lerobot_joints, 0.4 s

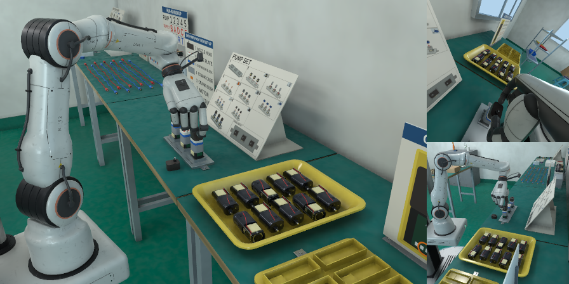R joints -21 8 98 -67 112 96, 535 45 99, 10 1 -99, -26 -96 -4, 20, tips 24 37 155, 24 94 156, 9 64 89, -15 61 79, -31 59 72. Torso joints 308. Base. Camera -145 -846 585, 59 69 -42, 76 -65 -2
{"j1.pos": -20.7, "j2.pos": 8.4, "j3.pos": 98.2, "j4.pos": -66.7, "j5.pos": 111.8, "j6.pos": 95.6, "grip.pos": 15, "thumb_x.pos": 24.1, "thumb_y.pos": 37.3, "thumb_z.pos": 155.0, "index_x.pos": 24.2, "index_y.pos": 93.9, "index_z.pos": 155.6, "middle_x.pos": 9.1, "middle_y.pos": 64.2, "middle_z.pos": 89.0, "ring_x.pos": -14.6, "ring_y.pos": 60.6, "ring_z.pos": 79.3, "little_x.pos": -31.1, "little_y.pos": 59.4, "little_z.pos": 72.4, "t1.pos": 308.3, "forward.pos": 0.0, "left.pos": 0.0, "turn_left.pos": 0.0}

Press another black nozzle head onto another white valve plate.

{"j1.pos": -20.7, "j2.pos": 8.7, "j3.pos": 99.1, "j4.pos": -66.0, "j5.pos": 110.4, "j6.pos": 96.8, "grip.pos": 4, "thumb_x.pos": 26.0, "thumb_y.pos": 58.5, "thumb_z.pos": 146.4, "index_x.pos": 27.3, "index_y.pos": 74.6, "index_z.pos": 147.1, "middle_x.pos": 9.1, "middle_y.pos": 64.3, "middle_z.pos": 89.1, "ring_x.pos": -14.1, "ring_y.pos": 60.4, "ring_z.pos": 79.3, "little_x.pos": -30.1, "little_y.pos": 58.7, "little_z.pos": 72.4, "t1.pos": 308.3, "forward.pos": 0.0, "left.pos": -0.2, "turn_left.pos": 0.0}
